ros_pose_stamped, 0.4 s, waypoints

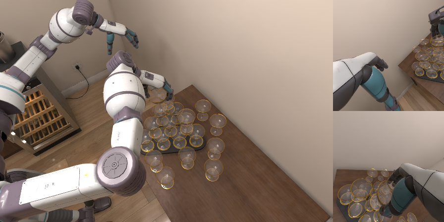R 714 144 321, 1 1 -100, 92 -38 1, 78, tips 22 9 153, 30 107 155, 6 106 154. L 619 446 406, 0 0 -100, -100 0 0, 119, tips 21 13 152, 30 -130 154, 6 -130 154. Camera 644 -530 1123, 8 58 -81, 95 -29 -11
right_pose: {position: {x: 0.7145, y: 0.1436, z: 0.3211}, orientation: {x: 0.832, y: 0.555, z: 0.007, w: 0.002}}
right_gripper: {position: 0.0776}
right_thumb: {thumb_x: 0.0215, thumb_y: 0.0085, thumb_z: 0.1533}
right_index: {index_x: 0.0303, index_y: 0.1068, index_z: 0.1547}
right_middle: {middle_x: 0.0057, middle_y: 0.1063, middle_z: 0.1544}
left_pose: {position: {x: 0.6195, y: 0.4458, z: 0.4059}, orientation: {x: 0.707, y: -0.707, z: -0.001, w: 0.000}}
left_gripper: {position: 0.1190}
left_thumb: {thumb_x: 0.0214, thumb_y: 0.0135, thumb_z: 0.1519}
left_index: {index_x: 0.0299, index_y: -0.1296, index_z: 0.1536}
left_middle: {middle_x: 0.0058, middle_y: -0.1301, middle_z: 0.1545}

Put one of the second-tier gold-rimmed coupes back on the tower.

right_pose: {position: {x: 0.7033, y: 0.1547, z: 0.2492}, orientation: {x: 0.836, y: 0.549, z: 0.005, w: 0.000}}
right_gripper: {position: 0.0627}
right_thumb: {thumb_x: 0.0218, thumb_y: 0.0207, thumb_z: 0.1532}
right_index: {index_x: 0.0300, index_y: 0.0978, index_z: 0.1546}
right_middle: {middle_x: 0.0057, middle_y: 0.1022, middle_z: 0.1541}
left_pose: {position: {x: 0.6200, y: 0.4451, z: 0.4055}, orientation: {x: 0.707, y: -0.707, z: -0.001, w: 0.000}}
